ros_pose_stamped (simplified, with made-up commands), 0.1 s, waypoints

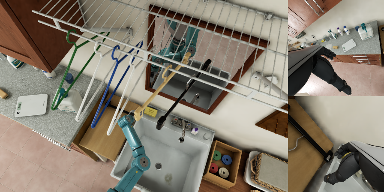R 573 -547 874, -10 -10 -99, 72 -69 0, 69, tips 15 5 125, 21 88 125, 4 89 126. L 404 241 1471, -8 0 -100, -100 0 8, 96, tips 15 12 123, 21 -106 124, 4 -106 125. Camera 63 -412 2272, 43 -17 -89, -34 -94 2
right_pose: {position: {x: 0.5729, y: -0.5474, z: 0.8742}, orientation: {x: 0.918, y: 0.390, z: -0.066, w: 0.028}}
right_gripper: {position: 0.0689}
right_thumb: {thumb_x: 0.0151, thumb_y: 0.0046, thumb_z: 0.1246}
right_index: {index_x: 0.0212, index_y: 0.0883, index_z: 0.1254}
right_middle: {middle_x: 0.0040, middle_y: 0.0889, middle_z: 0.1258}
left_pose: {position: {x: 0.4043, y: 0.2406, z: 1.4715}, orientation: {x: 0.706, y: -0.707, z: -0.029, w: 0.028}}
left_gripper: {position: 0.0960}
left_thumb: {thumb_x: 0.0151, thumb_y: 0.0119, thumb_z: 0.1231}
left_index: {index_x: 0.0212, index_y: -0.1056, index_z: 0.1243}
left_middle: {middle_x: 0.0041, middle_y: -0.1062, middle_z: 0.1253}

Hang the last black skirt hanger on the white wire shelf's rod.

right_pose: {position: {x: 0.5834, y: -0.5521, z: 0.8721}, orientation: {x: 0.918, y: 0.390, z: -0.066, w: 0.028}}
right_gripper: {position: 0.0696}
right_thumb: {thumb_x: 0.0151, thumb_y: 0.0048, thumb_z: 0.1246}
right_index: {index_x: 0.0213, index_y: 0.0884, index_z: 0.1254}
right_middle: {middle_x: 0.0040, middle_y: 0.0892, middle_z: 0.1258}
left_pose: {position: {x: 0.4045, y: 0.2406, z: 1.4710}, orientation: {x: 0.707, y: -0.707, z: -0.025, w: 0.026}}
